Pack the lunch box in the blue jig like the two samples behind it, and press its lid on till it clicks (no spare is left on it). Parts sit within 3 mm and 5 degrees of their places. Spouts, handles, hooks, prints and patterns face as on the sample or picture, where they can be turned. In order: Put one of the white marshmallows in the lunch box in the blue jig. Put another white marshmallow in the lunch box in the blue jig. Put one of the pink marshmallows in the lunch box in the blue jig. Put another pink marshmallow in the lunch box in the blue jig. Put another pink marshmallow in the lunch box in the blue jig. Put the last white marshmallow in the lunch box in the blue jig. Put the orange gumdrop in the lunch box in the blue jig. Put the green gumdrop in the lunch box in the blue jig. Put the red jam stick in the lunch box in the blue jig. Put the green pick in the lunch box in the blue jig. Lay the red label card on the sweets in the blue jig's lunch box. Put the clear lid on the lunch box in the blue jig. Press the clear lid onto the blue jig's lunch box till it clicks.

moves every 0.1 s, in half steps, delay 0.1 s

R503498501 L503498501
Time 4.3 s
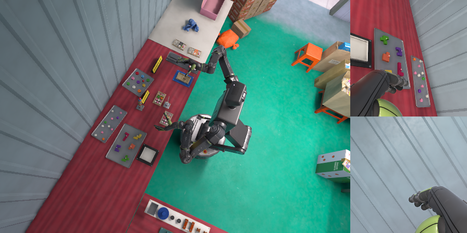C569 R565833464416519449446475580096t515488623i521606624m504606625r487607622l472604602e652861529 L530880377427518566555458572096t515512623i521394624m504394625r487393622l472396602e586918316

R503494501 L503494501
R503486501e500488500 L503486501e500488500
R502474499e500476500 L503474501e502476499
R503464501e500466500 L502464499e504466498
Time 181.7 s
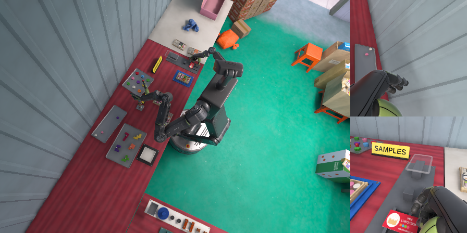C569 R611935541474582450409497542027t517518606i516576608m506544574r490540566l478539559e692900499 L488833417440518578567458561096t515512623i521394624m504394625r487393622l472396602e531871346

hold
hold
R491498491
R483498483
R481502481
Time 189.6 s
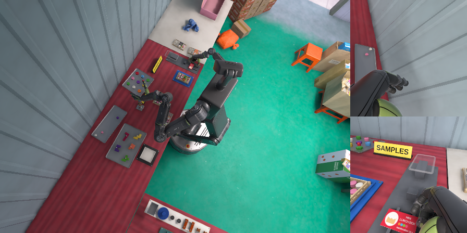C569 R610935540474583450409496541025t517519606i516574608m506543574r490540566l479539559e693900498 L488833417440518578567458561096t515512623i521394624m504394625r487393622l472396602e531871346

hold
R491498493
R483496489
R483500489
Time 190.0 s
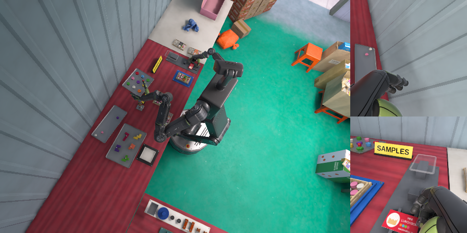C569 R609935539474583450409496541025t517519606i516574608m506543574r490540566l479539559e692900498 L488833417440518578567458561096t515512623i521394624m504394625r487393622l472396602e531871346

R487506491
R494512494
R498512498
R500508500
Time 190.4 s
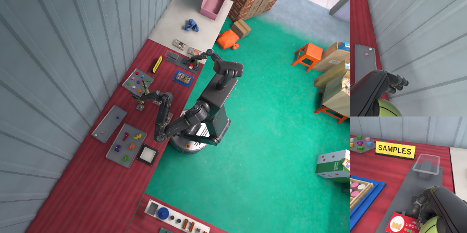C569 R607937537475583450409497541025t517519606i516574608m506543574r490540566l479539559e691901498 L488833417440518578567458561096t515512623i521394624m504394625r487393622l472396602e531871346

hold
hold
Rt500505500i501495500
hold
Rt500504500i501495500
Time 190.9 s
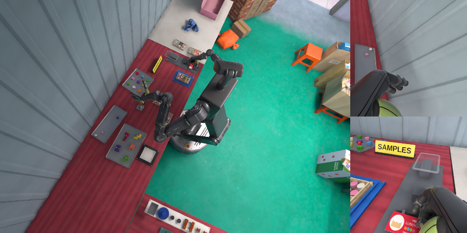C569 R607938537474583450409497541024t517520606i516573608m506543574r490540566l479539559e691901498 L488833417440518578567458561096t515512623i521394624m504394625r487393622l472396602e531871346

Rt500499500i499500500
Rt499497500m500500499
Rr500500499l500500499
Rt499500500i500498500
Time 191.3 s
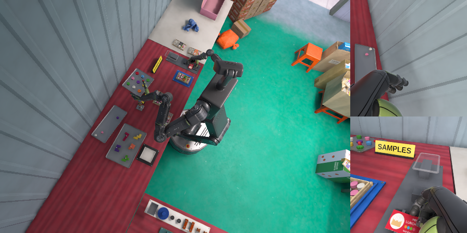C569 R607938537474583450409496541021t517521606i517571608m506543574r490540566l479539559e691901498 L488833417440518578567458561096t515512623i521394624m504394625r487393622l472396602e531871346

Rm500500499
R502496498r500500499
R502488498
R500478498t500501500i500499500
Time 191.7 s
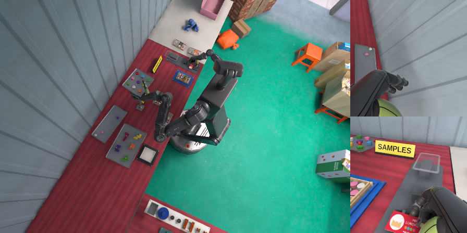C569 R607938537474583450409497541021t517521606i517570608m506543573r490540565l479539559e691901497 L488833417440518578567458561096t515512623i521394624m504394625r487393622l472396602e531871346

R498466494
R493460484i500499500
R486470467
R476484447
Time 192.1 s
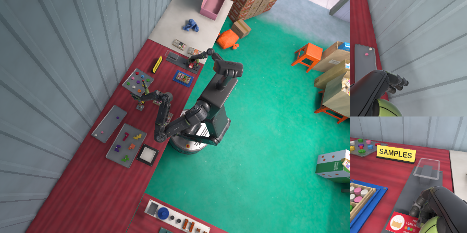C569 R606932536474583450409496541019t516522607i517569608m506543573r490540564l479539558e692900498 L488833417440518578567458561096t515512623i521394624m504394625r487393622l472396602e531871346

R467494430t500501500i500499500
R463498420t501504500m500500502r500500502l500500501e491518458
R460502412t500501500m500500501r500500501e489520455
R460502414t501503500m500500501r500500502e487518457
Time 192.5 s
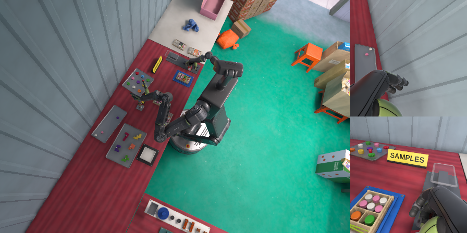C569 R600930524475583450409497541018t516523606i517568608m506543573r490540564l479539558e692903492 L488833417440518578567458561096t515512623i521394624m504394625r487393622l472396602e531871346

R465502426t500500499i500499500r499500500e487516463
R472500440t500502500i500500499r500500501e486514469
R481502457500498500500i500500499e488510477
R486502471i500501500
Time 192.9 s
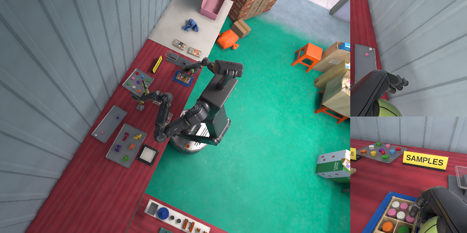C569 R592930506475583450409497541015t517525606i517567608m506543574r490540566l478539559e689906483 L488833417440518578567458561096t515512623i521394624m504394625r487393622l472396602e531871346

R493500486i500500501
hold
hold
R511496517504500498500t499493500i499507500
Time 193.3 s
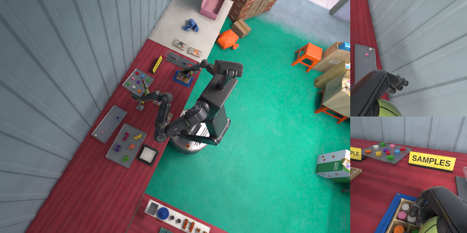C569 R590931502475583450408497540014t517526607i517568608m506543574r490540566l478539559e688907481 L488833417440518578567458561096t515512623i521394624m504394625r487393622l472396602e531871346

R521494539508500495500t499492500i499508499
R532492560514500493500
R541492577521498491500
R548494585525498488500
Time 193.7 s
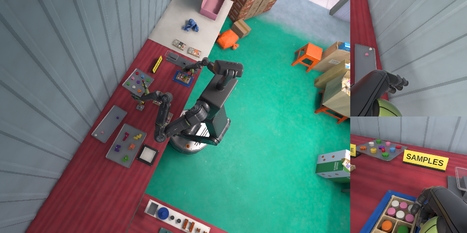C569 R594930510478586455408497540025t516519607i516575607m506543574r490540566l478539559e690905486 L488833417440518578567458561096t515512623i521394624m504394625r487393622l472396602e531871346

R548498587527500486500e521476539
R546502585525500488500e516478533
R543502577519498491500e514480529
R534502560510500495500
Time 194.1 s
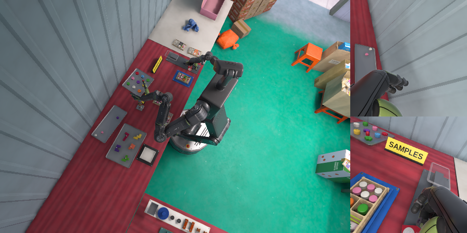C569 R604930529486595472408498538026t516519606i516576607m506543574r490540566l478539559e695900495 L488833417440518578567458561096t515512623i521394624m504394625r487393622l472396602e531871346

R523502541504500498500
R511502519
hold
hold
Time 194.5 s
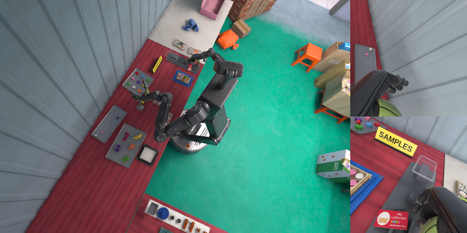C569 R609931539489597476407498538026t516519606i516576607m506543574r490540566l478539559e696897498 L488833417440518578567458561096t515512623i521394624m504394625r487393622l472396602e531871346

R500498498
R500498498500498500500
R494502498498490496500t500503500i500497500m500500499r500500499l501500499
R488506495497480490500t500501500i500500501m500500501l501500500
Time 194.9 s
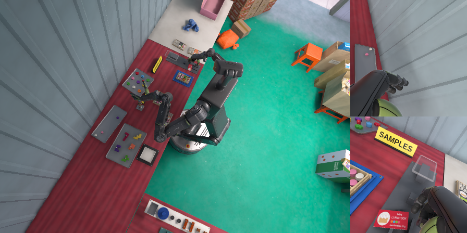C569 R609931538489597476407499537026t516519606i516576607m506543574r490540566l478539559e696897498 L488833417440518578567458561096t515512623i521394624m504394625r487393622l472396602e531871346

R484506495497474486500t500503500i500498500m500501500
R486506495497474486500t501500500i500500501m500500501
R486508495497482492500i500499500
R487512493t500499500
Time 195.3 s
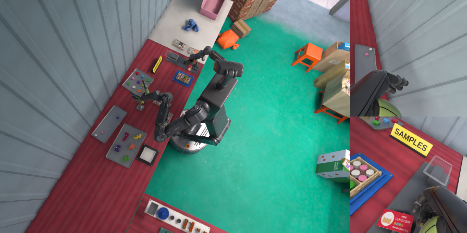C569 R606932537502596473403508521023t516521606i516574608m506544574r490540566l479539559e692895508 L488833417440518578567458561096t515512623i521394624m504394625r487393622l472396602e531871346

R492514495
R498512498
hold
hold
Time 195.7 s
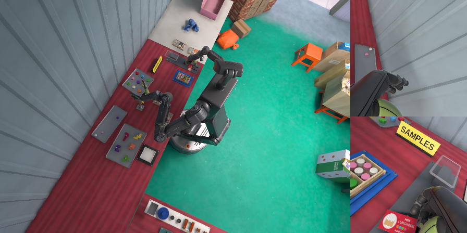C569 R604935537504596473402509518023t516520606i516573608m506543575r490540566l479539559e690896509 L488833417440518578567458561096t515512623i521394624m504394625r487393622l472396602e531871346

Ri500501500
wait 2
R500502500500500498500
Rt501505500i501496500
Ri500495500
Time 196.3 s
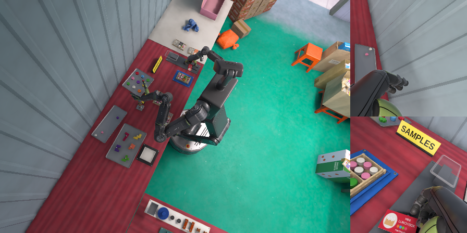C569 R605936537504596473402509518023t516520606i517573607m506543575r490540566l479539559e690896509 L488833417440518578567458561096t515512623i521394624m504394625r487393622l472396602e531871346

hold
Rt500503500i500497500
Rt499498500i500499500m500500499
Rl500500499
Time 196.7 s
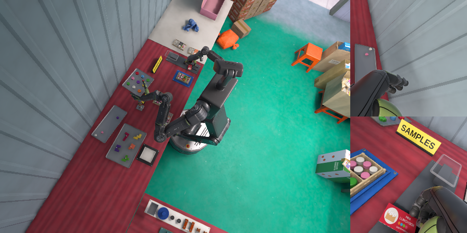C569 R604936537504596473402510518017t517524607i517569608m506543574r490540566l479539559e689896509 L488833417440518578567458561096t515512623i521394624m504394625r487393622l472396602e531871346

Rt500499499i500499499m500500498r500500499
hold
R502498498i500499500
hold
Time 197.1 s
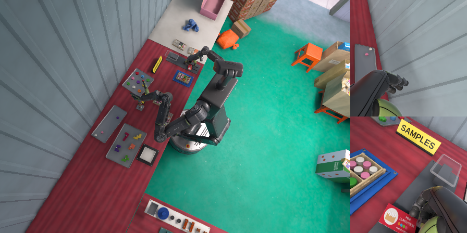C569 R604936537504596473402510518018t517523606i517568607m506543573r490540565l479539558e689896509 L488833417440518578567458561096t515512623i521394624m504394625r487393622l472396602e531871346

hold
hold
R500492496
R499488492
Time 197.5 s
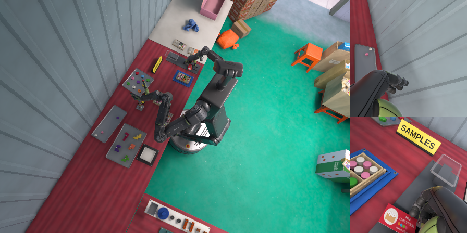C569 R605936537504596473402510518018t517523606i517568608m506543572r490540565l479539558e689896509 L488833417440518578567458561096t515512623i521394624m504394625r487393622l472396602e531871346

R497486484502504502500
R492486472504506504500
R487490461506510504500
R483496453508512505500
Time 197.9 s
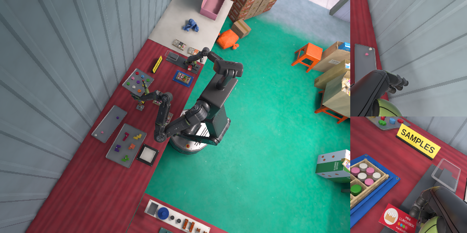C569 R603934534503597474402508520018t517523606i517568608m506543572r490540565l479539558e691896507 L488833417440518578567458561096t515512623i521394624m504394625r487393622l472396602e531871346

R480498447511514507500
R480498445511516507500
R480498445511518507500
R480498447511516507500
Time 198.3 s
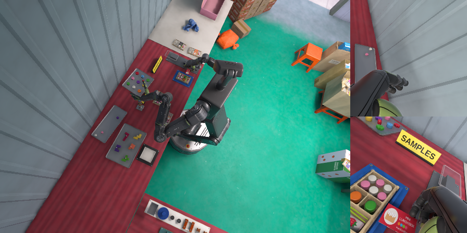C569 R599933523496598481405502531018t517523606i517568608m506543572r490540565l479539558e692900498 L488833417440518578567458561096t515512623i521394624m504394625r487393622l472396602e531871346

R478498447508512505500
R481498451504508502500
R483500459502504502500
R488502469
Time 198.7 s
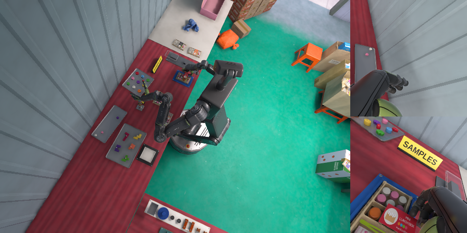C569 R594933511491599488408496540018t517523606i517568608m506543572r490540565l479539558e690905486 L488833417440518578567458561096t515512623i521394624m504394625r487393622l472396602e531871346

R492502476
R495500484
R497500492
hold
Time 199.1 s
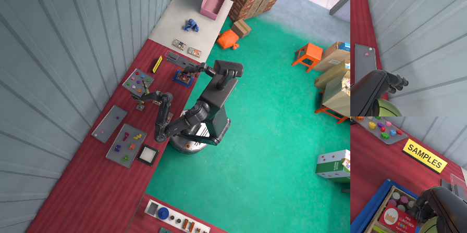C569 R592934506490599488408496540018t517523606i517568608m506543572r490540565l479539558e688907482 L488833417440518578567458561096t515512623i521394624m504394625r487393622l472396602e531871346

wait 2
R502498500
hold
R500504500
R500510500502500500500
R500510500
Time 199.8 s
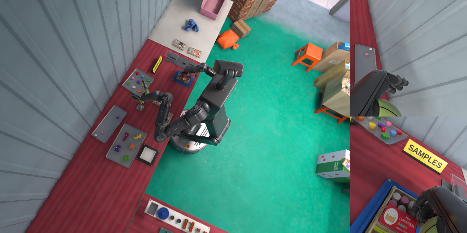C569 R592934506490599488408496540018t517523606i517568608m506543572r490540565l479539558e688907481 L488833417440518578567458561096t515512623i521394624m504394625r487393622l472396602e531871346

R502506500
hold
R502500500t500499500i500501500
Rt500496500i500504500
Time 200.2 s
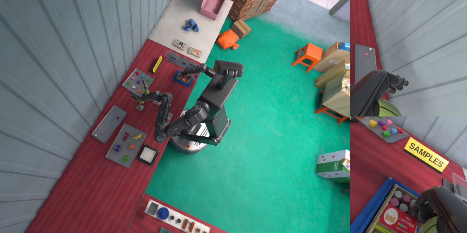C569 R592936506490599489408495540018t517523606i517568608m506543572r490540565l479539558e688907481 L488833417440518578567458561096t515512623i521394624m504394625r487393622l472396602e531871346

hold
Rt500498500
hold
Ri499501500
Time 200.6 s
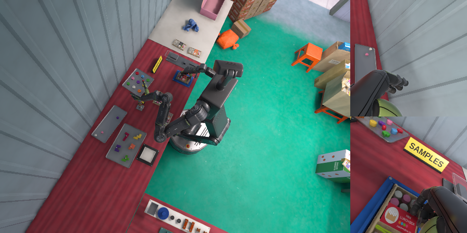C569 R592936506490599489408495540023t517519606i517572608m506543572r490540565l479539558e689907481 L488833417440518578567458561096t515512623i521394624m504394625r487393622l472396602e531871346

hold
hold
hold
hold
